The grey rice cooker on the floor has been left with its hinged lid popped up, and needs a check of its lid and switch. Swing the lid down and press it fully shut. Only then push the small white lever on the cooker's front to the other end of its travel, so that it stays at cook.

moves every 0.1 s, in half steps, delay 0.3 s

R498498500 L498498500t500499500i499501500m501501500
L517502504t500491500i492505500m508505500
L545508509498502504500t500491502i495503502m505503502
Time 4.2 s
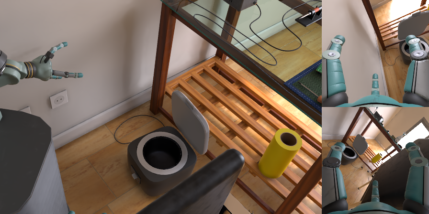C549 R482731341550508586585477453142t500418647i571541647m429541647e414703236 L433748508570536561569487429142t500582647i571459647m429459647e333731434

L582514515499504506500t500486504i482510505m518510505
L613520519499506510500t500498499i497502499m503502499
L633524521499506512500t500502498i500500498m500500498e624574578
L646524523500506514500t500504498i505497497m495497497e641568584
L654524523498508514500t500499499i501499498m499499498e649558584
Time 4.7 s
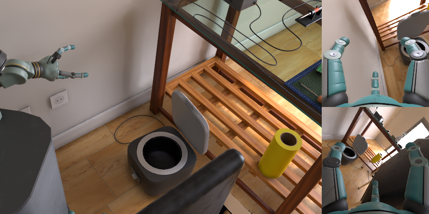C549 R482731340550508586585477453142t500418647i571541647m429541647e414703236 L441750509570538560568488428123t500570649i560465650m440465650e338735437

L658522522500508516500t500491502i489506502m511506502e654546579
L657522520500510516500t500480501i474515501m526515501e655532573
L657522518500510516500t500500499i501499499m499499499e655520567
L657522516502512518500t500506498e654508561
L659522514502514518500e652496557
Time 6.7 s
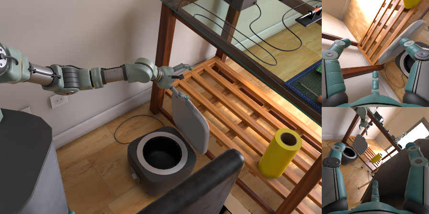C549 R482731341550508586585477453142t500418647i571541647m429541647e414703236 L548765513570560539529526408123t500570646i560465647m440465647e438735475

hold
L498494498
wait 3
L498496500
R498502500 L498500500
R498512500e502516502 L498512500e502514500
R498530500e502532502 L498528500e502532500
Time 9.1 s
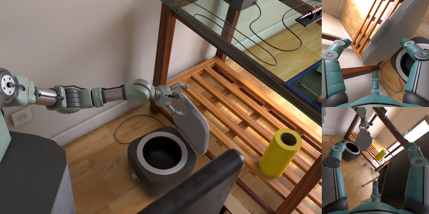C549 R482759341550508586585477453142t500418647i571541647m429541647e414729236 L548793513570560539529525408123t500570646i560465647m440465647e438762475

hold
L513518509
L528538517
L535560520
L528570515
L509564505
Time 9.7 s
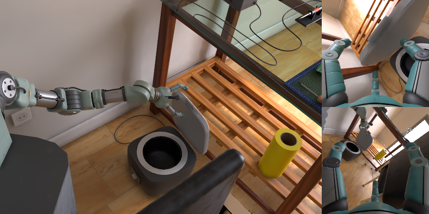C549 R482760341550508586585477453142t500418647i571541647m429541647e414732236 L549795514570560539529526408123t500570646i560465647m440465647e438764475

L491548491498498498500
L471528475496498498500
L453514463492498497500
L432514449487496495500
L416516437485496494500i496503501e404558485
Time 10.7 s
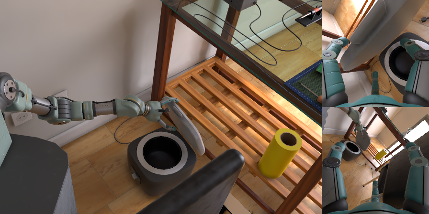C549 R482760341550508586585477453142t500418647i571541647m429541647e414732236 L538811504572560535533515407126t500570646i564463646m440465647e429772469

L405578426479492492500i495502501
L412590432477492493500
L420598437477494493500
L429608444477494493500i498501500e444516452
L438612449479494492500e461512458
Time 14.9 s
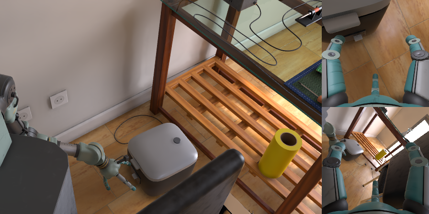C549 R482760341550508586585477453142t500418647i571541647m429541647e414732236 L495869452554584496560459431142t500582646i571459646m429459647e399788445

L516542496
L506536499
L500532502
L500530500
L498530500
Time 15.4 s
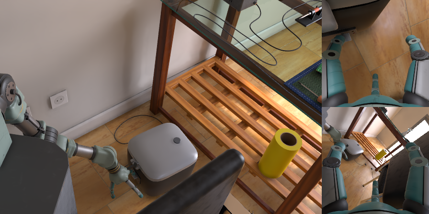C549 R482760341550508586585477453142t500418647i571541647m429541647e414732236 L501879448543589488567459438142t500582646i571459646m429459647e419786445

L500528500
L498524500
L500518500
Li499499501
Li497499501
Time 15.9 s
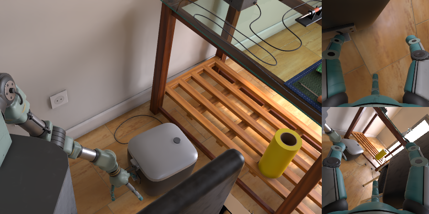C549 R482760340550508586585477453142t500418647i571541647m429541647e414732236 L501886448543589488567459438142t500582646i572459646m429459647e426784444

Li496498502
L496502500i495498501
hold
R500498502 Li495497501
Li495497501
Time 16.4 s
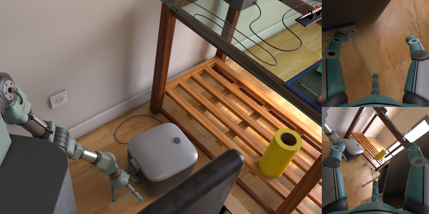C549 R481760340550508586585477453142t500418647i571541647m429541647e414732236 L502887449545589491567460437142t500582646i574460646m429459647e430783443

L494498497i495496502
L489494495490504503500i494496502
L485486494
L477476491494504501500
L468466488498502498500i494497501e417520512
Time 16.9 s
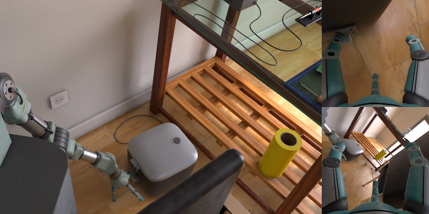C549 R482760340550508586585477453142t500418647i571541647m429541647e414732236 L502887449545589492567461437142t500582646i572460646m429459647e430783443

L462456486503502494500i497500500e400520505
L456450487507502491500i502502499
L446446486511502489500i504502499
L440442489513502486500i504502499
L435434493516504484500
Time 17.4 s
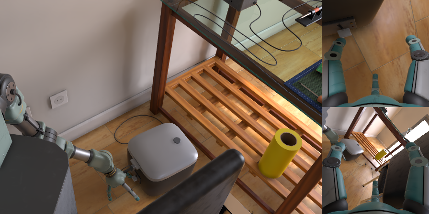C549 R482760341550508586585477453142t500418647i571541647m429541647e414732236 L497882447545589490565460436142t500582646i566457648m429459647e418786444

L433428496518504484500
L436428499518504484500
L446434504517502486500
L464452506
hold
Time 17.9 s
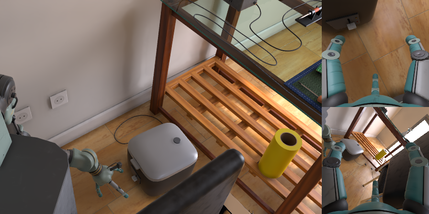C549 R482760340550508586585477453142t500418647i571541647m429541647e414732236 L485870445553585498560461430142t500582646i570459647m429459647e394788440

hold
hold
hold
hold
hold
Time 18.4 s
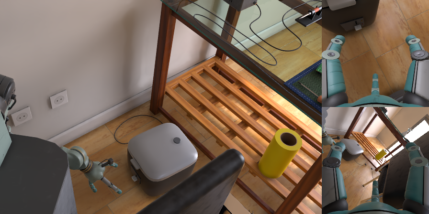C549 R482760340550508586585477453142t500418647i571541647m429541647e414732236 L479862446557582503557462428142t500582646i571459647m429459647e381787437

L500500498
L500502498
hold
hold
hold
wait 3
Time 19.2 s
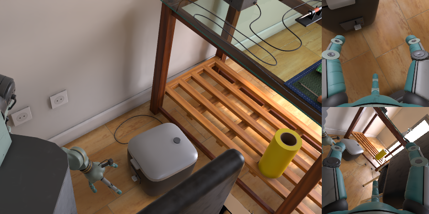C549 R482760340550508586585477453142t500418647i571541647m429541647e414732236 L479863446557582503557462428142t500582646i571459646m429459647e381787437

hold
hold
hold
hold
hold
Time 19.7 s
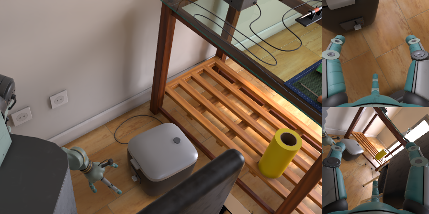C549 R482760340550508586585477453142t500418647i571541647m429541647e414732236 L479863446557582503557462428142t500582646i571459647m429459647e381787437

done
